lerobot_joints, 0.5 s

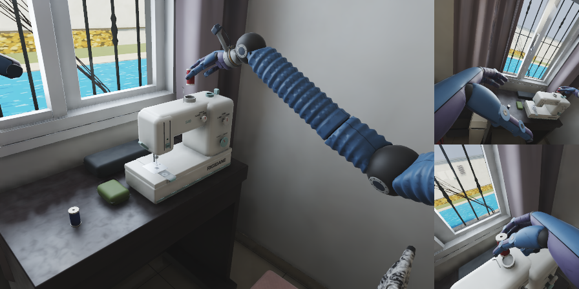R joints 60 32 -19 65 31 -56 72, 1063 -484 378, 63 51 -59, 63 -78 0, 26, tips 15 23 145, 24 64 142, 7 64 143, -9 34 60. L joints 51 31 -12 123 52 -83 82, 692 158 566, 27 -84 -48, -96 -27 -7, 116, tips 15 27 139, 23 -111 142, 6 -111 142, -11 -111 137. Torso joints 410. Camera 351 210 623, 57 -69 -45, -74 -66 7
{"right_j1.pos": 59.9, "right_j2.pos": 31.6, "right_j3.pos": -18.9, "right_j4.pos": 64.8, "right_j5.pos": 31.0, "right_j6.pos": -55.9, "right_j7.pos": 72.2, "right_grip.pos": 23, "right_thumb_x.pos": 15.1, "right_thumb_y.pos": 22.7, "right_thumb_z.pos": 144.6, "right_index_x.pos": 23.6, "right_index_y.pos": 64.1, "right_index_z.pos": 142.3, "right_middle_x.pos": 6.5, "right_middle_y.pos": 64.4, "right_middle_z.pos": 142.7, "right_ring_x.pos": -8.6, "right_ring_y.pos": 33.9, "right_ring_z.pos": 60.1, "left_j1.pos": 50.7, "left_j2.pos": 31.0, "left_j3.pos": -11.9, "left_j4.pos": 122.8, "left_j5.pos": 52.3, "left_j6.pos": -83.2, "left_j7.pos": 81.9, "left_grip.pos": 100, "left_thumb_x.pos": 15.1, "left_thumb_y.pos": 26.8, "left_thumb_z.pos": 138.8, "left_index_x.pos": 23.1, "left_index_y.pos": -110.9, "left_index_z.pos": 142.2, "left_middle_x.pos": 6.0, "left_middle_y.pos": -110.8, "left_middle_z.pos": 142.1, "left_ring_x.pos": -10.5, "left_ring_y.pos": -111.5, "left_ring_z.pos": 137.5, "t1.pos": 410.1}

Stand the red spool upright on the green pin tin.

{"right_j1.pos": 60.8, "right_j2.pos": 31.6, "right_j3.pos": -18.9, "right_j4.pos": 64.8, "right_j5.pos": 31.1, "right_j6.pos": -56.9, "right_j7.pos": 72.0, "right_grip.pos": 10, "right_thumb_x.pos": 15.1, "right_thumb_y.pos": 30.7, "right_thumb_z.pos": 144.6, "right_index_x.pos": 22.6, "right_index_y.pos": 57.6, "right_index_z.pos": 140.3, "right_middle_x.pos": 6.3, "right_middle_y.pos": 58.0, "right_middle_z.pos": 140.1, "right_ring_x.pos": -9.1, "right_ring_y.pos": 35.5, "right_ring_z.pos": 57.9, "left_j1.pos": 50.7, "left_j2.pos": 31.0, "left_j3.pos": -11.9, "left_j4.pos": 122.7, "left_j5.pos": 52.3, "left_j6.pos": -83.2, "left_j7.pos": 81.9, "left_grip.pos": 100, "left_thumb_x.pos": 15.1, "left_thumb_y.pos": 26.8, "left_thumb_z.pos": 138.8, "left_index_x.pos": 23.1, "left_index_y.pos": -110.9, "left_index_z.pos": 142.2, "left_middle_x.pos": 6.0, "left_middle_y.pos": -110.8, "left_middle_z.pos": 142.1, "left_ring_x.pos": -10.5, "left_ring_y.pos": -111.5, "left_ring_z.pos": 137.5, "t1.pos": 410.0}
